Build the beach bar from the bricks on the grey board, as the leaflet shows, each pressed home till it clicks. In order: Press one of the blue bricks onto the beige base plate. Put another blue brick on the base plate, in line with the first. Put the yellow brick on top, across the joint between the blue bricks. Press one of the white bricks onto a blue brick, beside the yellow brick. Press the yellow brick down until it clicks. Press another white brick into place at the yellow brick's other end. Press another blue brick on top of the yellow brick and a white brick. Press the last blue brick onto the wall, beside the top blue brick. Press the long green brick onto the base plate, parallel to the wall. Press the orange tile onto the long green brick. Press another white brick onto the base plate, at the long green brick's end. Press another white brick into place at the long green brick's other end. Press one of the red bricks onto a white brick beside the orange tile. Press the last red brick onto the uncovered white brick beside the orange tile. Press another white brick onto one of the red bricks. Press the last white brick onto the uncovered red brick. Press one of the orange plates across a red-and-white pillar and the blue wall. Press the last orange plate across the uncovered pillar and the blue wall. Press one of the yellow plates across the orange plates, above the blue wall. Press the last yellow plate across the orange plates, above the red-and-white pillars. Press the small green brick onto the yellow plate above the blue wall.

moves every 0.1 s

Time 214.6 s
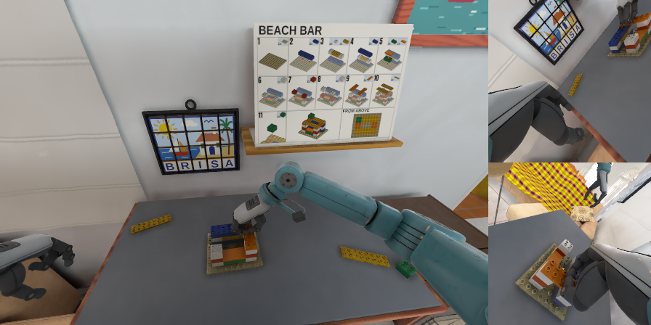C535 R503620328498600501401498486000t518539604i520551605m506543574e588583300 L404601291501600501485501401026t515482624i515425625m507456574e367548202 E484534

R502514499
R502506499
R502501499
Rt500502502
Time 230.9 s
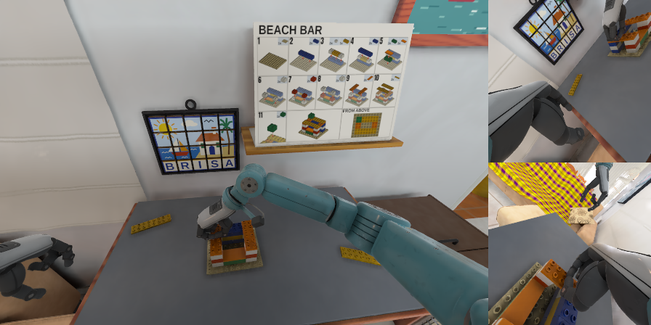C535 R479619324498600500401498486000t517539605i520550605m506544574e569584306 L404601291501600501485501401026t515482624i515425625m507456574e368547202 E484534

R503502500t500502502
R502502500t500503501
Rt500499500i499501501
Rt501506496i501495497m500500499
Rt502512492i502489493m500500497
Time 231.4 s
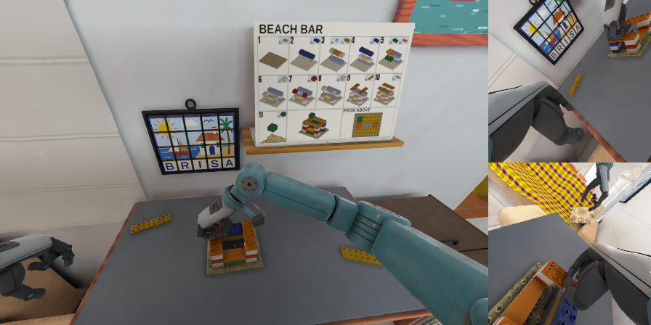C535 R480619324499600500401499486000t517540606i520551606m506544574e569583306 L404601291501600501485501401026t515482624i515425625m507456574e368547202 E484534

R502502500t503515491i503487492m500500498
R503500500t501507496i500496496
R506497500500502500500t499491501i498513501m500500501
R515493499500508500500t499480501i497525501m500500502
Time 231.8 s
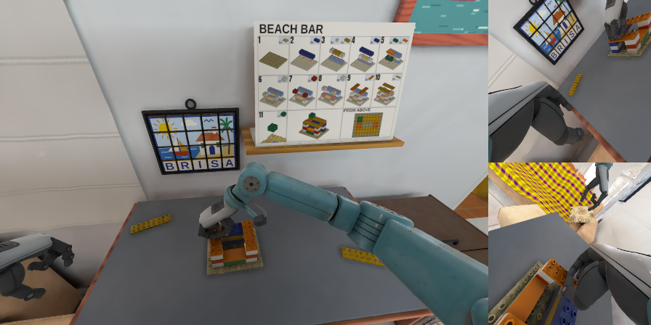C535 R482618324499600500401499488000t517538605i519555606m507544572e571583306 L404601291501600500485501401026t515482624i515425625m507456574e368547201 E484534

R528492499500515500500t498478502
R544494498500522500500t499484501i498516501
R556498497500528500500t500492500i499506500
R562500497500531500500
